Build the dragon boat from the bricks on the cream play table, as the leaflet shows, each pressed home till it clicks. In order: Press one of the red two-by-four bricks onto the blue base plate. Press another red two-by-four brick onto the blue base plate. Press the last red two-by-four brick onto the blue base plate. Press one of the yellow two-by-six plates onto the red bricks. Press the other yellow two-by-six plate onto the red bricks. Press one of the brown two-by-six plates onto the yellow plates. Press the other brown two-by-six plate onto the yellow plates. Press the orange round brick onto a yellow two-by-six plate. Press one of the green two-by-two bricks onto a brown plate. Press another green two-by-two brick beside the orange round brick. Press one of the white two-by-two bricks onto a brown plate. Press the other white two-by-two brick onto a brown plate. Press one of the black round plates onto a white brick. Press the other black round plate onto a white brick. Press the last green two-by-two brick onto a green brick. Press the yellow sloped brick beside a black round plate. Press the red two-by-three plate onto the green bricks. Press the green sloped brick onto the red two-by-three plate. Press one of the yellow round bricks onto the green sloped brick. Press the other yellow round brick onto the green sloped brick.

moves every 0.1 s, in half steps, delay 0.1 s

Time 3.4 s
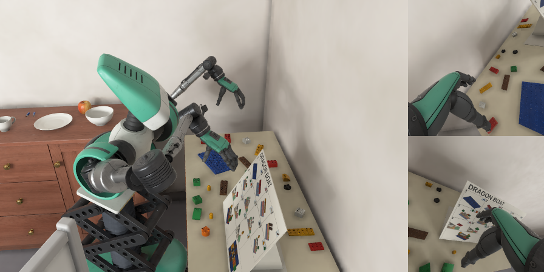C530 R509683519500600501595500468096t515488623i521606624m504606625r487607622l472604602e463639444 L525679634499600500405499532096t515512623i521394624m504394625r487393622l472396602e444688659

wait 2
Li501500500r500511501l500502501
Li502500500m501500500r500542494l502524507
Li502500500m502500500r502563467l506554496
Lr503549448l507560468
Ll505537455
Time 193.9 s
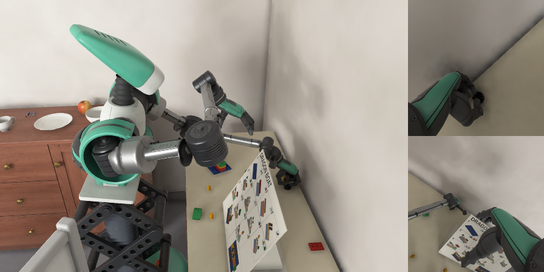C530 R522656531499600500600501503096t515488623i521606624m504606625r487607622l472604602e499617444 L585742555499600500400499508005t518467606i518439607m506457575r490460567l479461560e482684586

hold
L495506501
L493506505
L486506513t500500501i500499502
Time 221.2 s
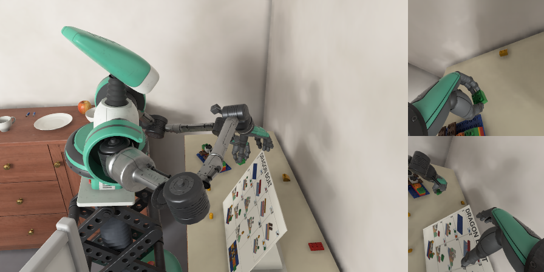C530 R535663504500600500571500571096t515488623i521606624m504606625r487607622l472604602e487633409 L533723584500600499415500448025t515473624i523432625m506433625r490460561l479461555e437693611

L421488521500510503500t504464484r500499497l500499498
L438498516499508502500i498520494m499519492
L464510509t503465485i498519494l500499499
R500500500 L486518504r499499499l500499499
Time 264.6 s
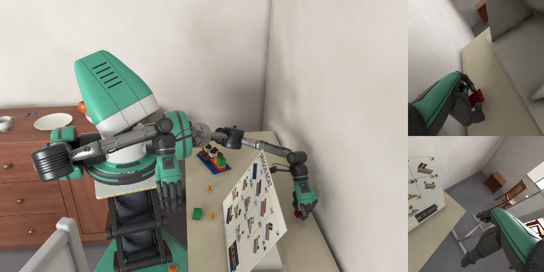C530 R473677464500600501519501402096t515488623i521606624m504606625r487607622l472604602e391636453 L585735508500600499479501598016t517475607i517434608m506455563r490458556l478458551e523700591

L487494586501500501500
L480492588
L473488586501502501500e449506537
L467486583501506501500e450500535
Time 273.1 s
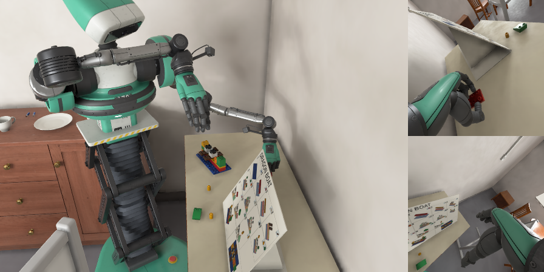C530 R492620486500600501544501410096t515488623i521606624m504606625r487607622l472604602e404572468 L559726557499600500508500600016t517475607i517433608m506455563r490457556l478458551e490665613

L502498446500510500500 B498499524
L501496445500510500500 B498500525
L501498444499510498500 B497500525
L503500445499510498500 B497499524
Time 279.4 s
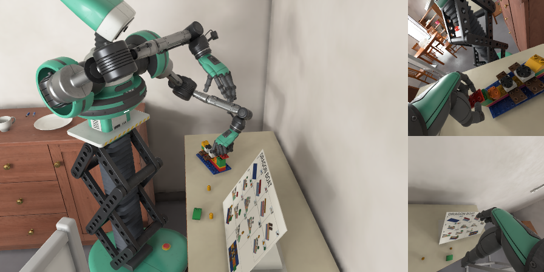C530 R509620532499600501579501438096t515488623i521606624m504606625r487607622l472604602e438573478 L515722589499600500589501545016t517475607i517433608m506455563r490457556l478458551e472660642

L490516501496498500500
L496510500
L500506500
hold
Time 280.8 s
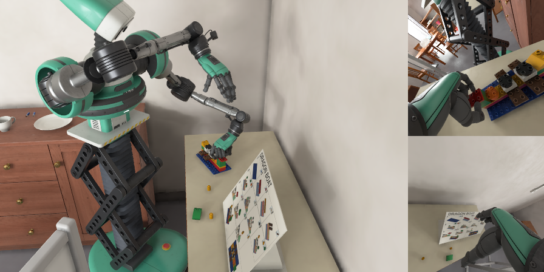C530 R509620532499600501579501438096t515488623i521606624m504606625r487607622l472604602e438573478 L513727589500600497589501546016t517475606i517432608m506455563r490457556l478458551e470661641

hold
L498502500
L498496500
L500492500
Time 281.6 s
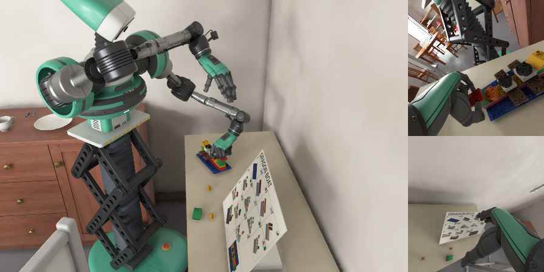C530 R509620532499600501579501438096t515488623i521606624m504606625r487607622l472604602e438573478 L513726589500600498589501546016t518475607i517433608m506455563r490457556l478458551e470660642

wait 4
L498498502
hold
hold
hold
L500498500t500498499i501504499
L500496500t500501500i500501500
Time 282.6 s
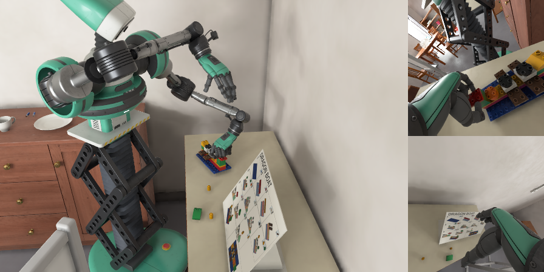C530 R509620532499600501579501438096t515488623i521606624m504606625r487607622l472604602e438573478 L513726589500600498589501546016t518475607i517433608m506455563r490457556l478458551e470660642

Li500499500
Lt500502500i500498500
Lt500503500i500496500m500500501
L500498500t499504500i499494500m500501505r500500503l500501501
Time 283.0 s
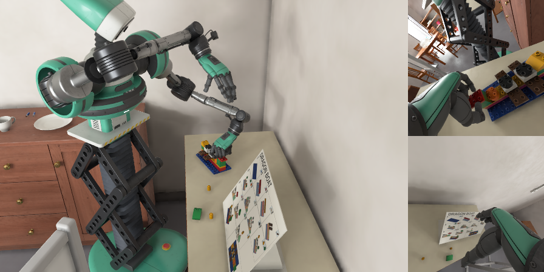C530 R509620532499600501579501438096t515488623i521606624m504606625r487607622l472604602e438573478 L513726589500600498589501546018t518477607i517432609m506455563r490457556l478458551e470660642

L500492500i499496499m500500506r500501504l500502505
L500484500t499501500m500500506r500502507l500501504
L500472500m500500506r500501504l501501506
L500462498m500501505r500500503
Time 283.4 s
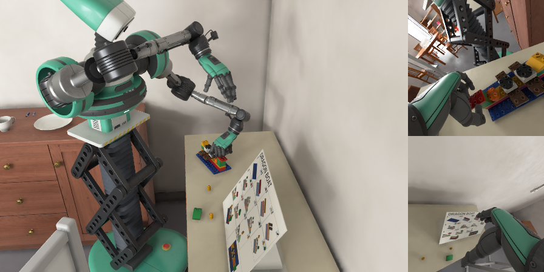C530 R509620532499600501579501438096t515488623i521606624m504606625r487607622l472604602e438573478 L513724590500600498589501546024t517480607i516427608m506456569r490458561l478460554e470660643

L500458498r500500502l501501504e507482516
L500462500l500500502e513474521
L500472500r500501501e509480515
L498484500r500501501
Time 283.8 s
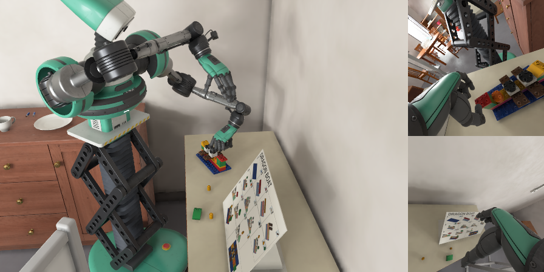C530 R509620532499600501579501438096t515488623i521606624m504606625r487607622l472604602e438572478 L513716589500600498589501546023t516480607i517427608m506457574r490459564l479461559e471656646

Lr500501501
hold
Lr500500501
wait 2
Lt500500501i500499502m500500501
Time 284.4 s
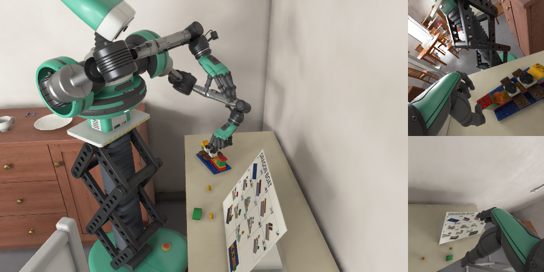C530 R509620532499600501579501438096t515488623i521606624m504606625r487607622l472604602e438572478 L513714589500600498589501546023t516480607i517427608m506457574r490460566l478461560e472655647

Lt501504508i500492510m500499512
Lt503516516i501480517m499486535
Lt500526515i505473513m499463546
Lt498525507i506482505m501443535
Li505492500m501458516
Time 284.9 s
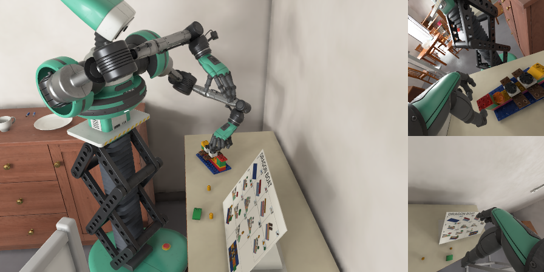C530 R509620532499600501579501438096t515488623i521606624m504606625r487607622l472604602e438572478 L513714589500600498589501546057t519496623i518405625m505443611r490460566l478461560e472655647

Lt498508499i503495500m501473502
Lm500489499
hold
hold
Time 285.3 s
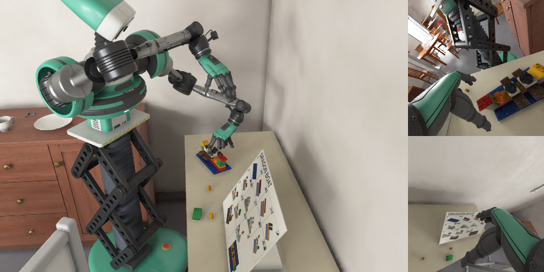C530 R509620532499600501579501438096t515488623i521606624m504606625r487607622l472604602e438572478 L513714589500600498589501546096t515513623i523394624m506396626r490460566l478461560e472655647

L495502486500502500500t500492502i500505501m500506500
L490504471500504500500t500486502i500510501m500512500
L483508451500510500500t500486501i500511500m500512500
L478512435500514500500m500512500
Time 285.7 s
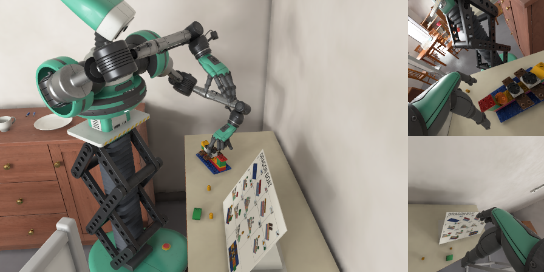C530 R509620532499600501579501438096t515488623i521606624m504606625r487607622l472604602e438572478 L512714586500600498589501545090t515506624i523401627m506401625r490460566l479461560e472656645

L473516424500518500500i501508499m500512500
L470518414500522500500i501511500m500512500
L468518408500522500500t500498498i500511500m500505500
L468516408500522500500t500492500i500505500m500504500
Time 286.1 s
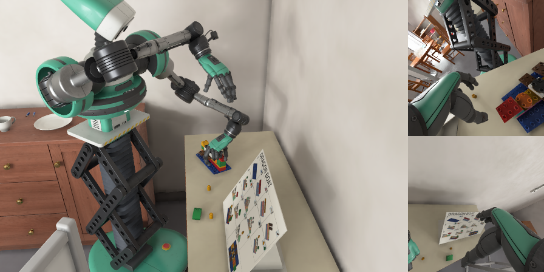C530 R509620532499600501579501438096t515488623i521606624m504606625r487607622l472604602e438572478 L507718570499600498595501532066t515496625i524414625m506417625r490460566l479461560e475661634

L468516410500522498500t500498500
L468518408500522498500t500494500i500503500m500505499r500500499l500500499
L466518408500522500500t500497500i500501500m500501500r499500500l501500500
L468516408500522500500t500495500i500501500
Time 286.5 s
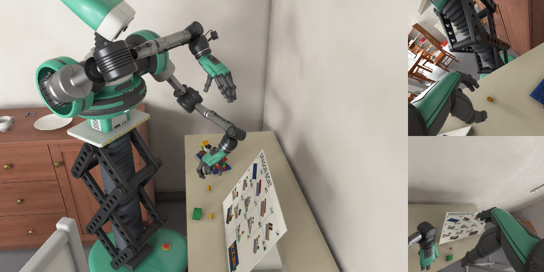C530 R509620532499600501579501438096t515488623i521606624m504606625r487607622l472604602e438572478 L500722550499600499599501515056t515491625i524420625m506421625r490460566l478461559e479666617

L468518408500522500500t500498500i500501500m501500500
L468518410500522498500t500494500i500503500m500503500r500500499l500500499
L468518414500522498500t500499500i500499500m500499500r501500500l500500501
L471518422500520500500i500499500l500500501e513474417
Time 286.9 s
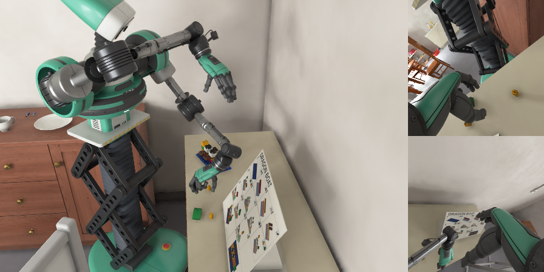C530 R509620532499600501579501438096t515488623i521606624m504606625r487607622l472604602e438572478 L493726530499600500600501498049t515486625i524422625m506422625r489460566l479461559e480666597

L478516435500514500500e517468431
L485516451500510498500
L490518471l500500499
L495518488498502500500
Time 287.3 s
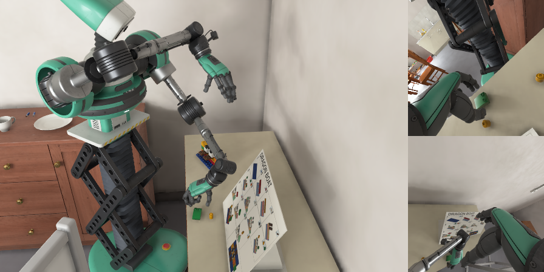C530 R509620532499600501579501438096t515488623i521606624m504606625r487607622l472604602e438572478 L488730515500600501599500486050t515486625i524421625m506420625r490460566l479461560e482660580

hold
hold
hold
hold
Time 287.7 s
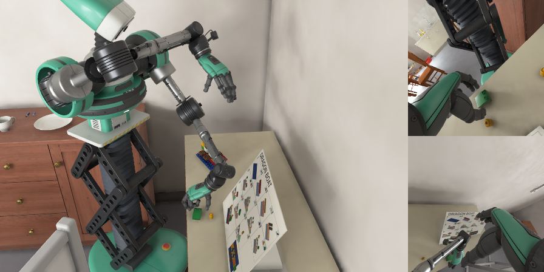C530 R509620532499600501579501439096t515488623i521606624m504606625r487607622l472604602e438572478 L487732513500600500599500485050t515486625i524421625m506420625r490460566l479461559e481660578

L500500500
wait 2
L496506502500502500500t500497500i500503500m500503500
L490512503500504500500t500495500i500502500m500502500
L490518503t501486498i499506499m500506499r500500498l500500498
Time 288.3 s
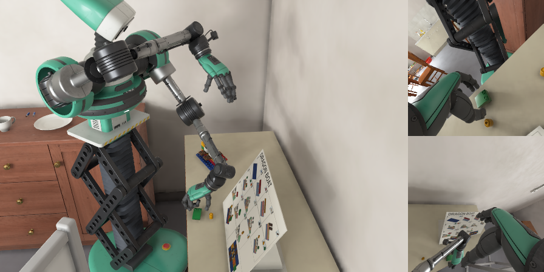C530 R509620532499600501579501438096t515488623i521606624m504606625r487607622l472604602e438572478 L487733513500600500599500485049t515486625i524422625m506421625r490460566l479461559e481660578

L494522502500502500500t500498500i500502500m500501500r499500500l501500500
L498520502t500503500i500499500l500500501
L500516500t499506501r500500501
L500510500i500499500
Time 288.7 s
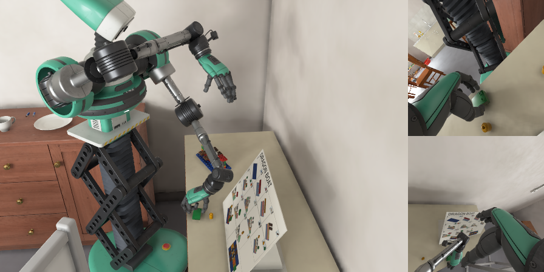C530 R509620532499600501579501438096t515488623i521606624m504606625r487607622l472604602e438572478 L486737514500600500599500483040t515480624i524425625m506424625r490460566l479461559e480660576

L500504500
L500502500
hold
hold
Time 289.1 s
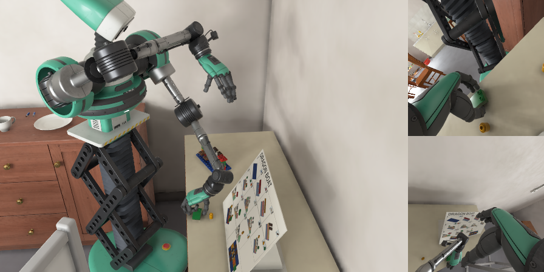C530 R509620532499600501579501438096t515488623i521606624m504606625r487607622l472604602e438572478 L486739514500600500599500483044t515483625i524424625m506424625r490460566l478461560e479660575

hold
Lt500493500i500505500m500505500
L500498498t500488500i500511500m500511500
Lt500488500i500512500m500512500
L500496500t500495499i500502500m500502500
L500484504t502480494i499507498m500506497r500500498l501500498
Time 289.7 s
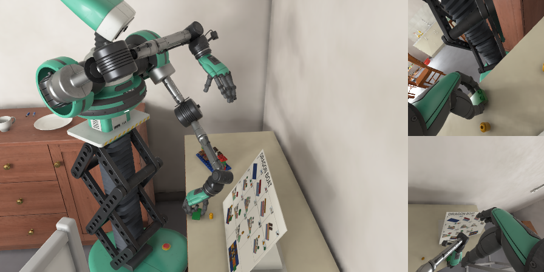C530 R509620532499600501579501438096t515488623i521606624m504606625r487607622l472604602e438572478 L486739514500600500599500483028t515475625i524432626m506432626r490460566l478461560e479660575

L503472512500498500500t504465485i498514495m499514493r500500497
L510464533500492500500t505460481i497520493m499519491r500500497l501500497
L520460555500486500500t504462482i497521492r500500497
L527460574500480502500t504461482i497523492m500522491r500500497l501500498
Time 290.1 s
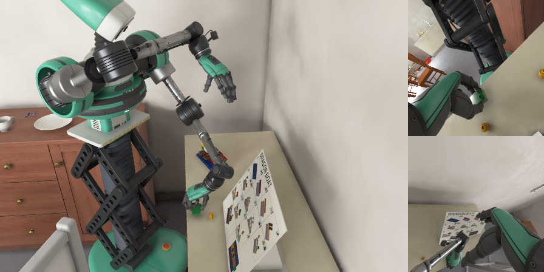C530 R509620532499600501579501439096t515488623i521606624m504606625r487607622l472604602e438572478 L487732518500600500599500487025t515471624i523431625m506431625r490460563l479461557e482663587

L532464588500476502500r500500497l501500498
L534470594502476500500i498523492r500500497l500500498
L536472596502478500500
L536472596500476502500t504462483i498521493m498520492r500499497l500500498
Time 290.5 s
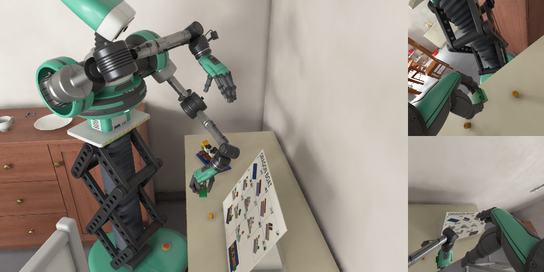C530 R509620532499600501579501439096t515488623i521606624m504606625r487607622l472604602e438572478 L493726535500600500600500502025t515472624i523432625m507432625r490460560l479461555e483664605

L534474594500476502500t504463483l500499498
L534474594500476502500t504464484i498520493m499519492
L536474596500476500500t504465484r499499499l500499499
L536474596502478500500i499520494l500499499
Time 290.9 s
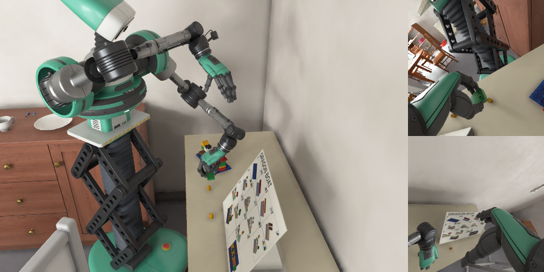C530 R509620532499600501579501439096t515488623i521606624m504606625r487607622l472604602e438572478 L501720556500600499598500520025t515472624i523431625m506432625r491459557l479460552e483660626

L536476594502478502500t503465485i498519494m499518492r499499499
L534478590500478502500r500498499l500499499
L532482584500480500500
L527488572502484500500
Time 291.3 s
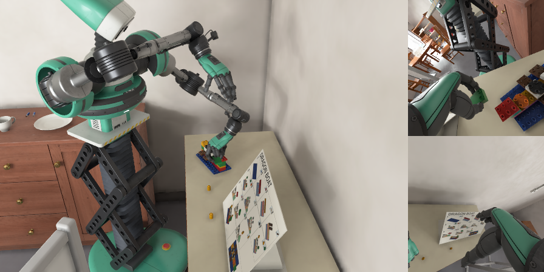C530 R509620532499600501579501439096t515488623i521606624m504606625r487607622l472604602e438572478 L509714579500600499592501538025t515472624i524432625m507432625r490457556l478458551e479650646

L522498557502488500500t504466485i498518494
L512508533
L505516514500498500500
hold
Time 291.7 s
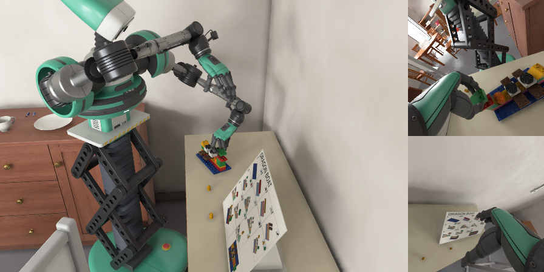C530 R509620532499600501579501438096t515488623i521606624m504606625r487607622l472604602e438572478 L513714589500600500590500545025t515472624i524432625m507432625r490457556l478458551e478647651

L500504500
hold
hold
hold
L502512500502496502500
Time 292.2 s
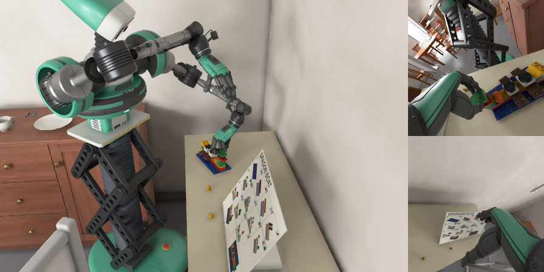C530 R509620532499600501579501438096t515488623i521606624m504606625r487607622l472604602e438572478 L513715589500600500589500545025t515472624i524432625m507432625r490457556l478458551e478647650

L504522500502494504500
L504520498
L502512498500498500500
hold
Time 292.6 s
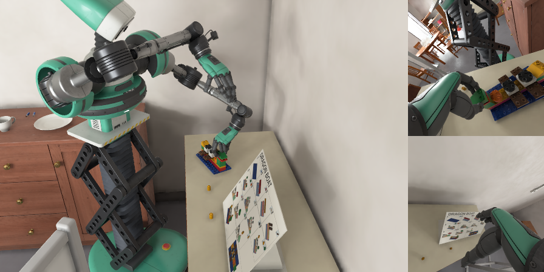C530 R509620532499600501579501438096t515488623i521606624m504606625r487607622l472604602e438572478 L514719589498600501588502547025t515472624i524432625m507432625r490457556l478458551e478649648

hold
hold
Lt505464485i497518494
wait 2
L500506500
L500512500
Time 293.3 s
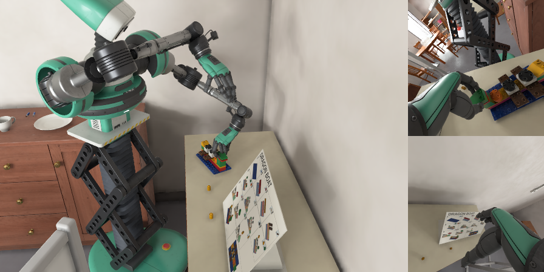C530 R509620532499600501579501439096t515488623i521606624m504606625r487607622l472604602e438572478 L514719589498600501588501548025t515472624i524432625m507432625r490457556l478458551e478649648

L500516502
L500520502
L500522500t505463484i497519494m498519493
L500522500t505462483i497520494
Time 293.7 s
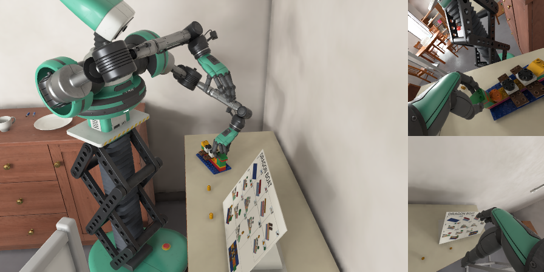C530 R509620532500600501579501438096t515488623i521606624m504606625r487607622l472604602e438572478 L514721589498600501588501548025t515472624i524432625m507432624r490457556l478458551e478650648

L500522502t505461482
hold
L500516500i498520493
L500508500m500519492
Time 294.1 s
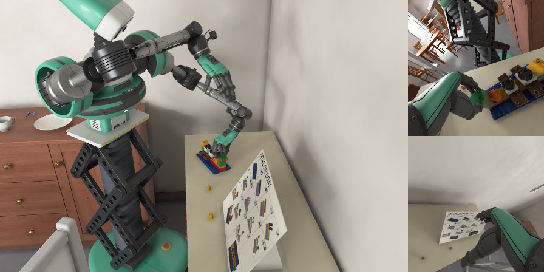C530 R508620532500600501579501439096t515488623i521606624m504606625r487607622l472604602e438572478 L514721589498600501588501547025t515472624i523432625m506432624r490457556l478458551e478650648

L500504500
L500500500
hold
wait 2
L500500500
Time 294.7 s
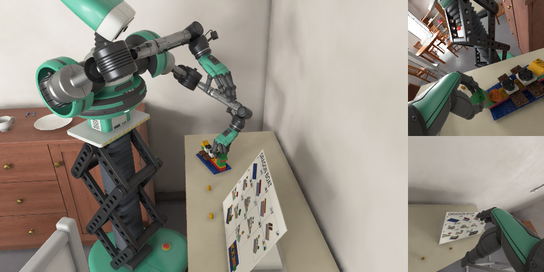C530 R509620532499600501579501438096t515488623i521606624m504606625r487607622l472604602e438572478 L514720589498600501588501548025t515472624i524432625m507432625r490457556l478458551e478649648

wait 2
Lt502480494i499510498m499510497
L500498500t500501500i500501500m500501500
Li500499500m500499500
L500496500t500501500i500498500m500499500
L498484500t500501500i500498500m500498500
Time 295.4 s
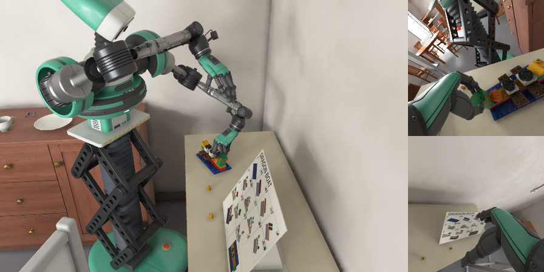C530 R509620532499600501579501439096t515488623i521606624m504606625r487607622l472604602e438572478 L514720589498600501588501548030t515475624i524431625m507430625r490457556l478458551e478649648

L498468498t500501500i500498500m500497500
L497450488500494500500t500509500i500492500m500492500r500502504l500501503
L496440474500488500500t500508500i500494500m500494500r500501504
L490444447498484500500m499497500r500502507l501502506
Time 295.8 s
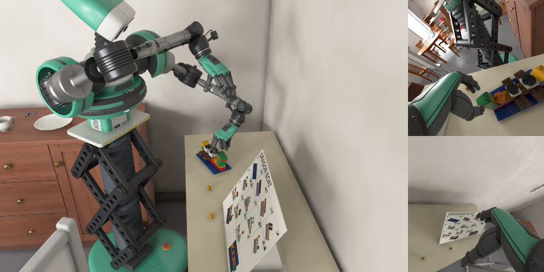C530 R509620532499600501579501439096t515488623i521606624m504606625r487607622l472604602e438572478 L513710586498600501586501551043t515482625i524424625m507423625r490458559l478459553e479646651

L487454423498480500500t500501500i499500500
L484468407500478500500r500500503l500500503
L481482401500478500500r500500502l500500502
L481492399498478500500r500500502
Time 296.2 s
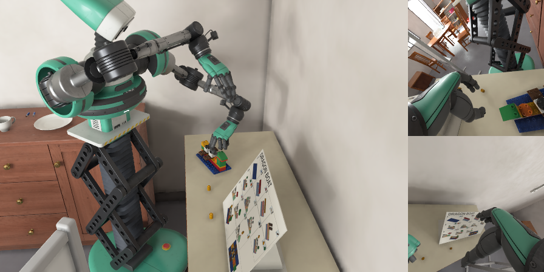C530 R509620532499600501579501438096t515488623i521606624m504606625r487607622l472604602e438572478 L511703570498600501578501563045t515483625i523424625m506423625r490459564l478460558e480649647

L481498399498478500500
L481500399500478498500r500500501l501500501
L481500401500478498500
L481500401498476498500
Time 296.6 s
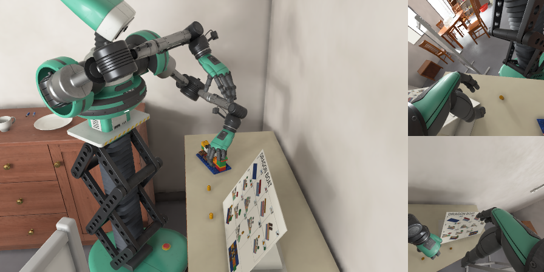C530 R509620532499600501579501438096t515488623i521606624m504606625r487607622l472604602e438572478 L507703548498600501567500575045t515483625i523424625m506423625r490459565l479461559e482657634

L481502399498476498500
L483514401498478498500
L484526405498478498500
L484546415500478498500
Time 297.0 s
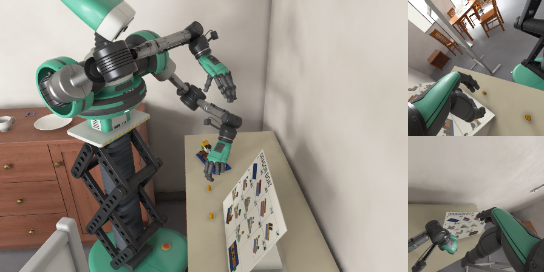C530 R509620532499600501579501438096t515488623i521606624m504606625r487607622l472604602e438572478 L504704526499600500553500585045t515483625i523424625m506423625r490459566l479461559e482663620

L485562427500478498500
L489576449498480498500
L494582468498480498500
L497576484498484498500
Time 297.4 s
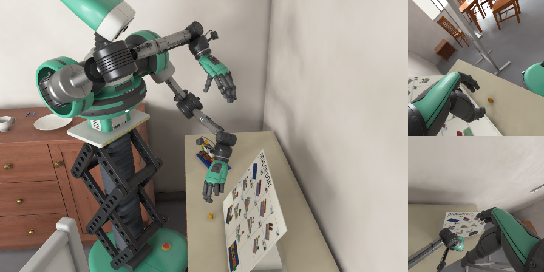C530 R509620532499600501579501438096t515488623i521606624m504606625r487607622l472604602e438572478 L501718512499600500538500592045t515483625i523424625m506423625r490459566l479461559e479667608

L498562494500488498500
L498546500
L498530500
L500516502
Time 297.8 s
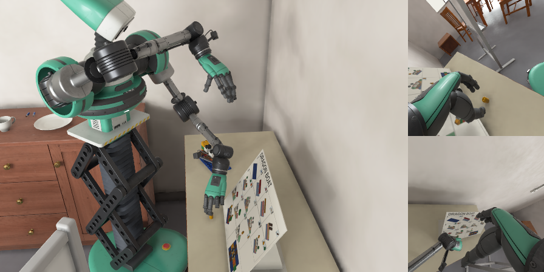C530 R509620532499600501579501438096t515488623i521606624m504606625r487607622l472604602e438572478 L501731510499600501532500595045t515483625i523424625m506423625r490459566l479461559e474670605

hold
hold
hold
hold
L498514500t500495500i500505500m500505500
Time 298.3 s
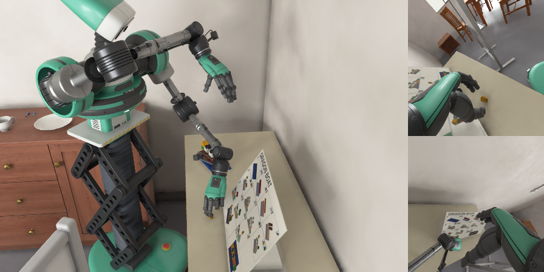C530 R509620532499600501579501438096t515488623i521606624m504606625r487607622l472604602e438572478 L501731510500600500532500595045t515483625i523424625m506423625r490459566l479461559e474670605

L496528500
L496532500t500495500i500505500m500505500
L498526500t500495500i500505500m500505500
L500514500t500495500i500505500m500505500
